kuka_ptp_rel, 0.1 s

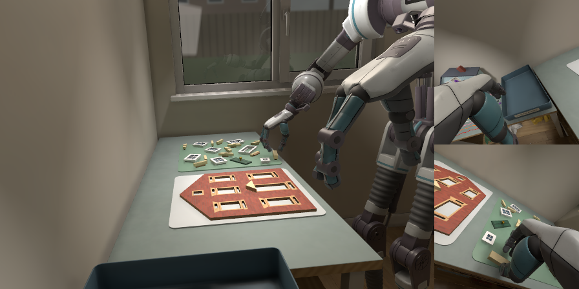R joints -12 61 -23 134 2 -74 80, 371 -337 53, 1 0 -100, 92 -39 1, 26, tips 22 35 153, 30 82 154, 6 81 155. L joints 32 58 -15 102 52 -73 19, 673 483 282, 0 0 -100, -100 0 0, 119, tips 21 13 152, 30 -130 154, 6 -130 154. Torso joints 569. Base. Camera 977 780 418, -28 -92 -26, -95 30 -5

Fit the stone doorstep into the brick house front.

R: PTP_REL {A1 -0.08, A2 -0.26, A3 -0.16, A4 -0.47, A5 -0.33, A6 0.40, A7 -0.03}
R: GRIP(26.6)
